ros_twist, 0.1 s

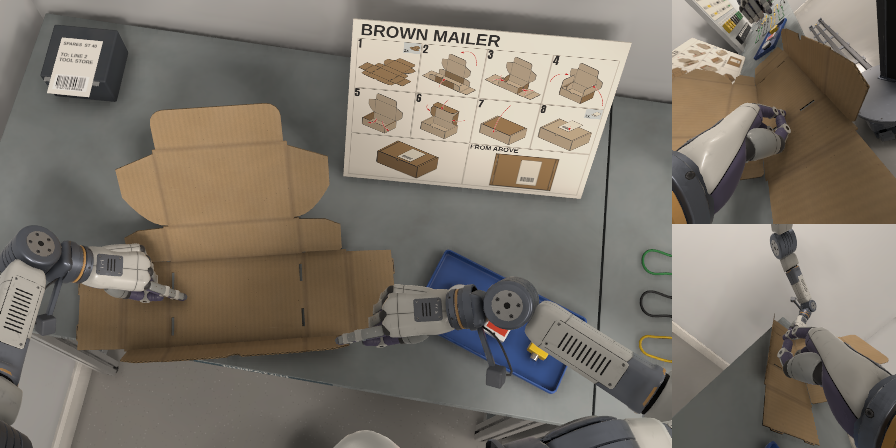R 334 -111 85, 13 47 -87, 23 84 49, 0, tips 32 78 95, 29 110 121, 5 40 64, -10 38 59, -22 37 55. L 534 233 3, -3 -12 -99, 24 96 -13, 0, tips 33 -78 95, 30 -109 123, 5 -40 64, -10 -37 59, -22 -37 55. Camera 129 4 1245, 32 -9 -94, -29 -96 -1

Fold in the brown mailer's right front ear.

right_twist: {linear: {x: -0.013, y: -0.003, z: 0.007}, angular: {x: 0.00, y: 0.00, z: 0.00}}
right_gripper: {position: 0.000}
right_thumb: {thumb_x: 0.000, thumb_y: 0.000, thumb_z: 0.000}
right_index: {index_x: 0.000, index_y: 0.000, index_z: 0.000}
right_middle: {middle_x: 0.000, middle_y: 0.000, middle_z: 0.000}
right_ring: {ring_x: 0.000, ring_y: 0.000, ring_z: 0.000}
right_little: {little_x: 0.000, little_y: 0.000, little_z: 0.000}
left_twist: {linear: {x: 0.000, y: -0.002, z: 0.000}, angular: {x: 0.00, y: 0.00, z: 0.00}}
left_gripper: {position: 0.000}
left_thumb: {thumb_x: 0.000, thumb_y: 0.000, thumb_z: 0.000}
left_index: {index_x: 0.000, index_y: 0.000, index_z: 0.000}
left_middle: {middle_x: 0.000, middle_y: 0.000, middle_z: 0.000}
left_ring: {ring_x: 0.000, ring_y: 0.000, ring_z: 0.000}
left_little: {little_x: 0.000, little_y: 0.000, little_z: 0.000}
